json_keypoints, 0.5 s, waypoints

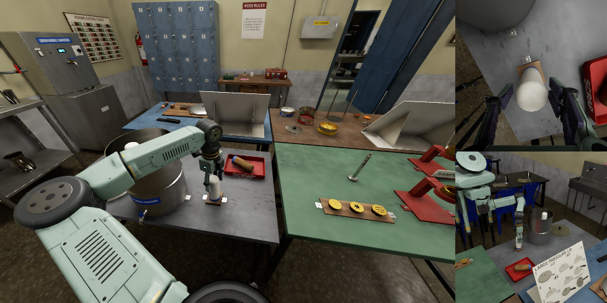R 673 52 118, 0 0 -100, 88 -48 0, 66. Base. Camera 243 -1 608, 79 -1 -61, -2 -100 0
{"arm": {"points": [673.8, 52.6, 237.6, 636.0, 73.2, 117.7, 710.9, 31.8, 117.5]}, "base": [0.0, 0.0, 0.000]}

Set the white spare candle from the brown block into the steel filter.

{"arm": {"points": [673.8, 52.7, 237.8, 647.8, 66.7, 117.9, 699.1, 38.4, 117.8]}, "base": [0.0, 1.0, 0.000]}
